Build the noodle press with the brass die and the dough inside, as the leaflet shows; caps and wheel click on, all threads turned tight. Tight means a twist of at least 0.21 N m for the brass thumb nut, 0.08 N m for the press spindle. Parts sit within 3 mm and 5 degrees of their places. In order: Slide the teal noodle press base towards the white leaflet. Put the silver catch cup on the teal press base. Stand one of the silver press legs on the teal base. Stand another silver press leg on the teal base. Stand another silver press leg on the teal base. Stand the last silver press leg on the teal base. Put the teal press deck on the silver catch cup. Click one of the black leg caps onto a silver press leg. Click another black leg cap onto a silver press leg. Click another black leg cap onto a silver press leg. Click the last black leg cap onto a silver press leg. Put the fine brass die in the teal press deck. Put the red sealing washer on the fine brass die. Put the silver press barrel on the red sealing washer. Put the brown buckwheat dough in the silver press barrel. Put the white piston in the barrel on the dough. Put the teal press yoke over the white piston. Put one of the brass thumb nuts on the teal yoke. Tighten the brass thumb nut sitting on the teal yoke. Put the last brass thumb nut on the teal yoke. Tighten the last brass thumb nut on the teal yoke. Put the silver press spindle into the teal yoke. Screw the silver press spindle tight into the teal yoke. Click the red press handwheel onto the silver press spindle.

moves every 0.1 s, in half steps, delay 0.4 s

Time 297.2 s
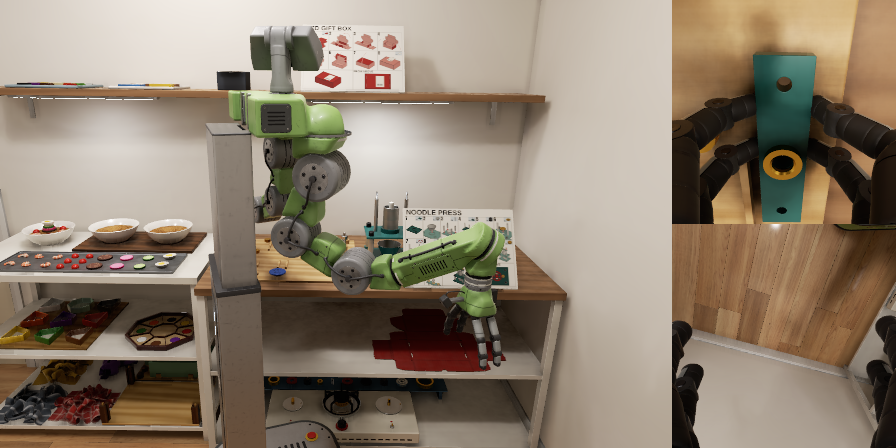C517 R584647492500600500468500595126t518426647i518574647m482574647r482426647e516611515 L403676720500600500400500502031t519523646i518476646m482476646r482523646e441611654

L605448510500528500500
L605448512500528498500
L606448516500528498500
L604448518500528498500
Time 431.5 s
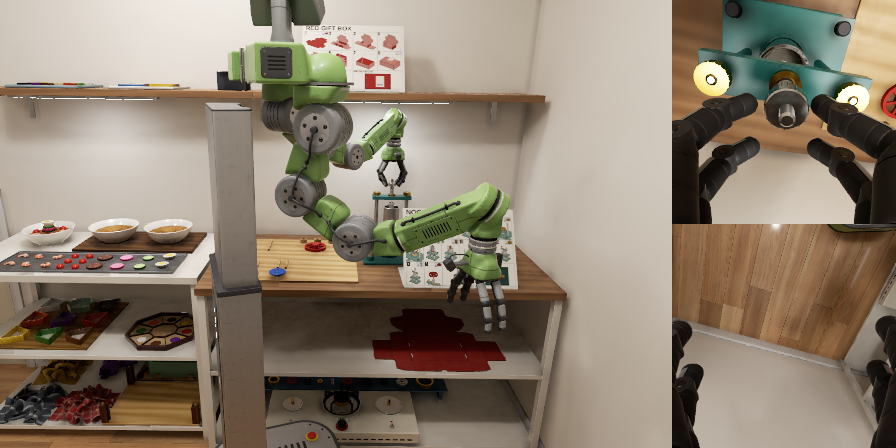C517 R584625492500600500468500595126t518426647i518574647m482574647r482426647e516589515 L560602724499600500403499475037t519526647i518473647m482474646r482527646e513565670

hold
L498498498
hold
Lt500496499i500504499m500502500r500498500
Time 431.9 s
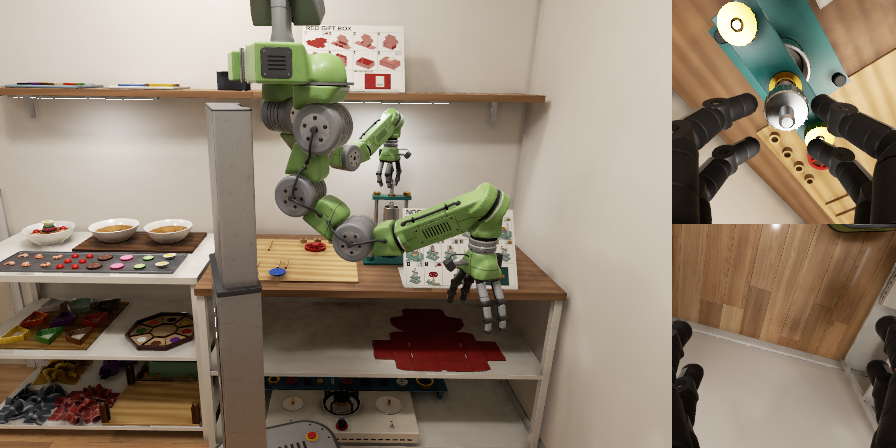C517 R584625492500600500468500595126t518426647i518574647m482574647r482426647e516589515 L557602722499600500451499413037t519526647i518473647m482474646r482527646e510566668

Lt500491499i500509499m500508500r500492500
Lt500489500i500512500m500511500r500489500
Lt500499500i500502500m500502500r500498500
L498496498500508500500t500492497i500511496m500510496r500490496
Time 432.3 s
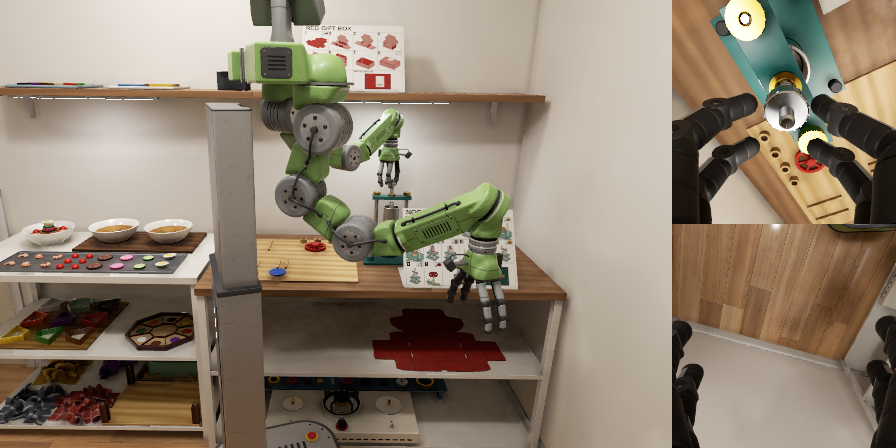C517 R584625492500600500468500595126t518426647i518574647m482574647r482426647e516589515 L558602722499600499452499412036t519526647i518473647m482474646r482527646e510566668

L503498505500548500500t500483492i500524488m500521490r500479490
L508498510500590500500t500477489i500533483m500529485r500471485
L510498510500610500500i500531484m500521489r500479489
L512496508500614500500t499473488i500534483m500517491r500483491
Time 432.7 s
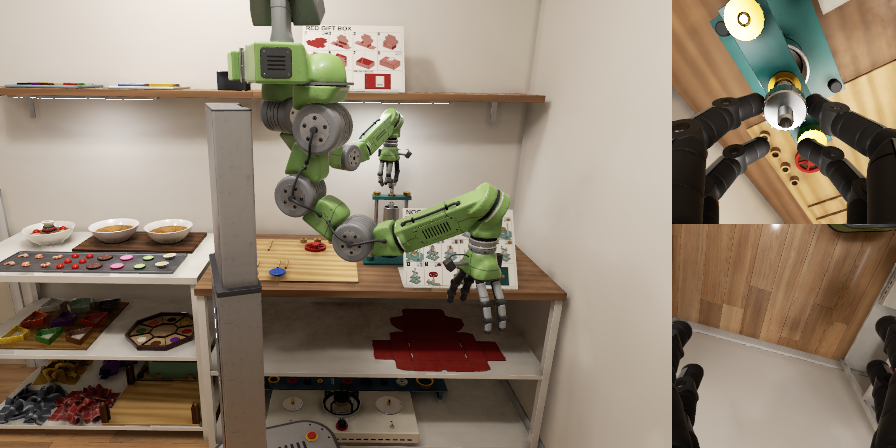C517 R584625492500600500468500595126t518426647i518574647m482574647r482426647e516589515 L557602722499600499452499412027t519522647i518479647m482481646r482519646e510566668

L515496503500614498500
L515498501500614498500t499474489
L516496497500614498500m500517491
L515498495500614500500
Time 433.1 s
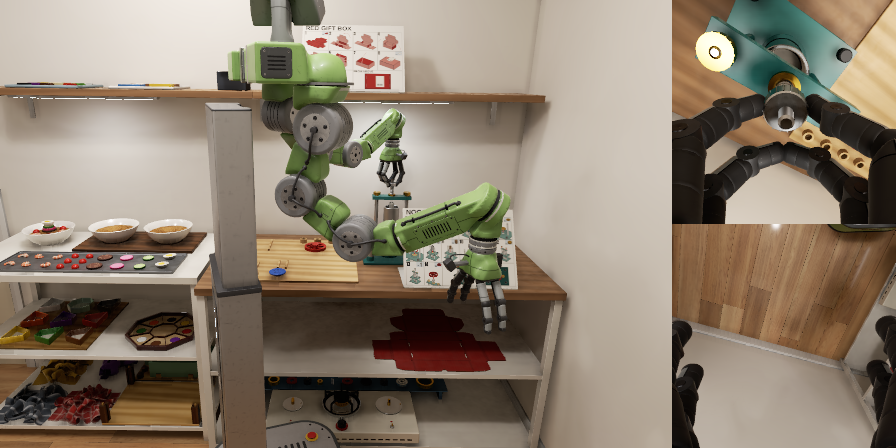C517 R584625492500600500468500595126t518426647i518574647m482574647r482426647e516589515 L560602724498600500406498467023t519520646i518481646m482495640r482505640e512562669

L514498491500614500500
L512498487498616500500
L509498486498614498500
L506498482498614498500
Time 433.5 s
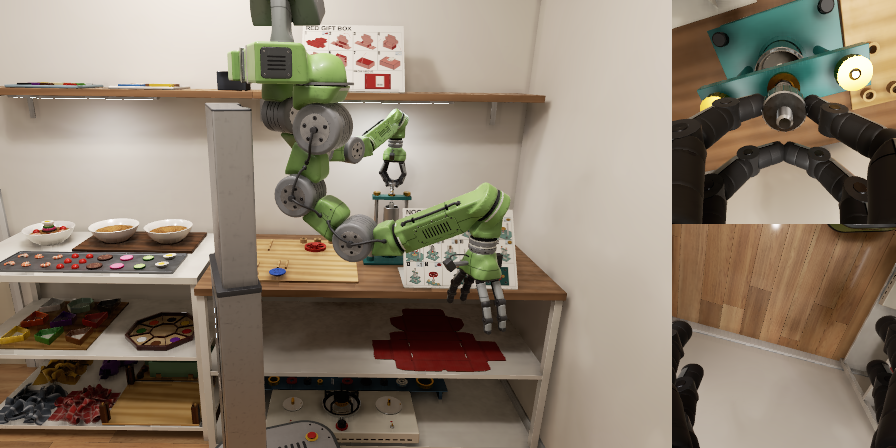C517 R584625492500600500468500595126t518426647i518574647m482574647r482426647e516589515 L563602724499600500412499547023t519519646i518480646m482495640r482505640e513559669

L502498481500614500500
L500498480500616500500
L496498480498616500500
L492498481498614500500
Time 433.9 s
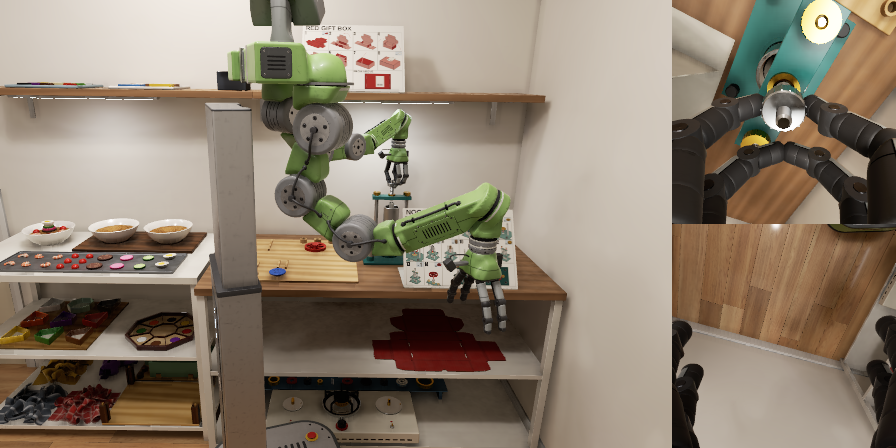C517 R584625492500600500468500595126t518426647i518574647m482574647r482426647e516589515 L565602722499600500465500594023t519519646i518480646m482495640r482505640e514556668

L488498484498614500500t500476489i500536481r500483491
L484498485498616500500
L481498488498616500500
L480498492498614500500
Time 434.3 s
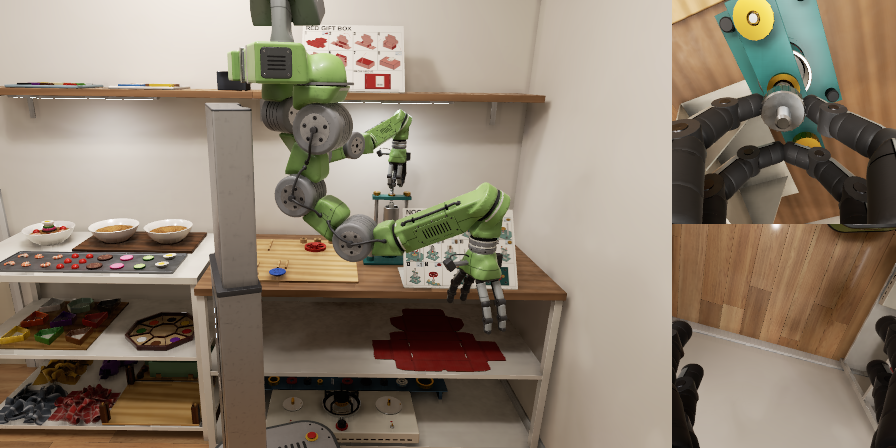C517 R584625492500600500468500595126t518426647i518574647m482574647r482426647e516589515 L565603718499600500546501589023t518519646i518480646m482495640r482505640e513555664

L481498496498614500500e489496496
L480498500498614500500e492506500
L480498504498614500500e492504502
L481498508500616500500e493498504
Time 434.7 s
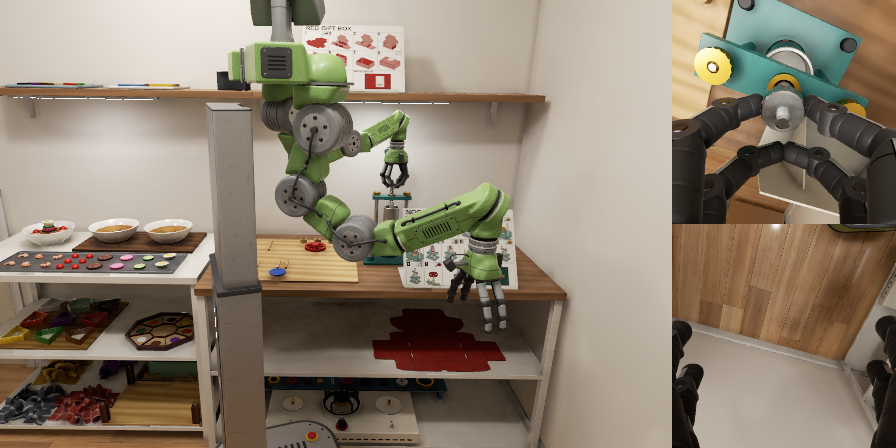C517 R584625492500600500468500595126t518426647i518574647m482574647r482426647e516589515 L562603716499600500599501515023t519519646i518480646m482495641r482505641e509552661

L484498510500616500500e495492505
L486498513500608500500e498494509
L492498508500568500500e502498508
L495498503500526500500
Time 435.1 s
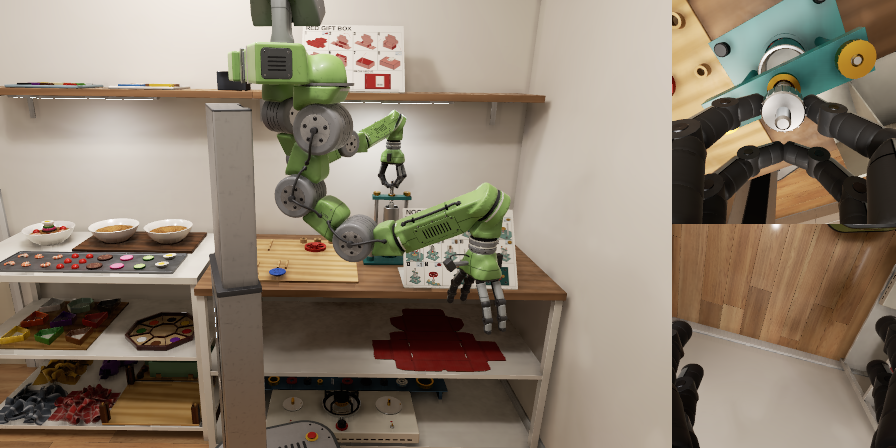C517 R584625492500600500468500595126t518426647i518574647m482574647r482426647e516589515 L559603716499600500584501446023t519519646i518480646m482495641r482505641e507553661

hold
hold
Lt500481492i500528487m500513493r500487493
Lt500494498i500510497m500505498r500495498
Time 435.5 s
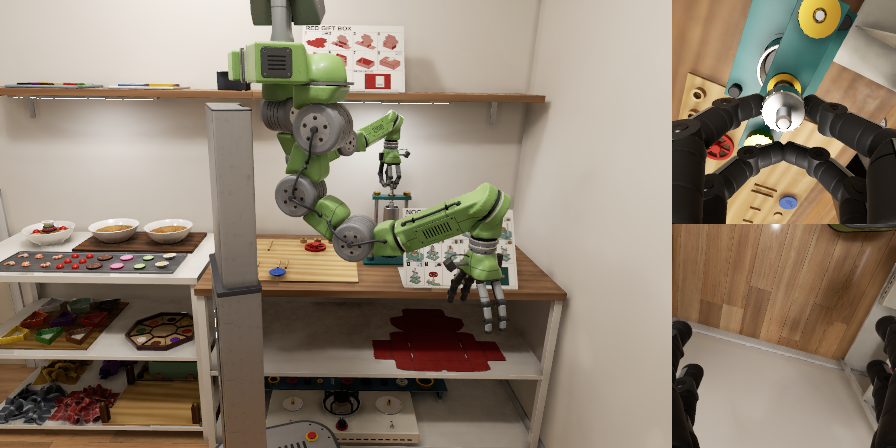C517 R584625492500600500468500595126t518426647i518574647m482574647r482426647e516589515 L557603718499600500537500407023t519519646i518480646m482495641r482505641e506552662

Lt500501500i500499500m500499500r500501500
L498498498500490500500t500501500m500499500r500501500
L502498491500450500500t500501500i500498500m500498500r500502500
L507498486502408500500t500501500i500498500m500498500r500502500
L509498486502388500500t500504499i500494500m500492501r500508501
L512498489502382500500t500506499m500487503r500513503
L515500493500382500500t500504500i500496500m500486504r500514504
